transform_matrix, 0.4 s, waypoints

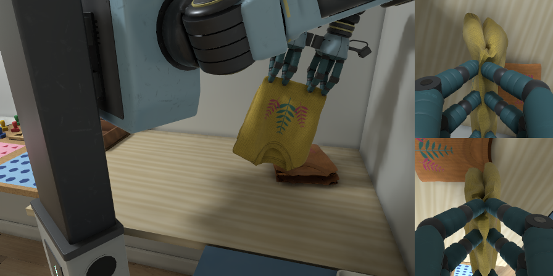R 494 -162 284, -17 19 -97, -70 -72 -2, 0, tips 18 -6 131, 19 9 132, -19 8 133, -19 -8 131. L 419 -90 312, -16 19 -97, 70 72 2, 0, tips 18 4 130, 19 -10 133, -19 -9 132, -19 7 131. Base. Camera -238 -551 465, 61 69 -38, 74 -67 -2
right matrix: 0.696 -0.697 -0.171 0.494 -0.672 -0.716 0.189 -0.162 -0.255 -0.016 -0.967 0.284; gripper: 0.000; thumb: 0.018 -0.006 0.131; index: 0.019 0.009 0.132; middle: -0.019 0.008 0.133; ring: -0.019 -0.008 0.131
left matrix: -0.698 0.697 -0.164 0.419 0.671 0.717 0.187 -0.090 0.248 0.020 -0.969 0.312; gripper: 0.000; thumb: 0.018 0.004 0.130; index: 0.019 -0.010 0.133; middle: -0.019 -0.009 0.132; ring: -0.019 0.007 0.131
base: 0.000 0.000 0.000

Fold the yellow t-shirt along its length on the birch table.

right matrix: 0.653 -0.696 -0.298 0.468 -0.641 -0.718 0.273 -0.123 -0.404 0.013 -0.915 0.277; thumb: 0.018 0.025 0.109; index: 0.019 -0.036 0.095; middle: -0.019 -0.036 0.095; ring: -0.019 0.032 0.098
left matrix: -0.653 0.697 -0.296 0.399 0.643 0.717 0.271 -0.053 0.401 -0.014 -0.916 0.321; thumb: 0.018 -0.024 0.110; index: 0.019 0.035 0.095; middle: -0.019 0.034 0.096; ring: -0.019 -0.033 0.097
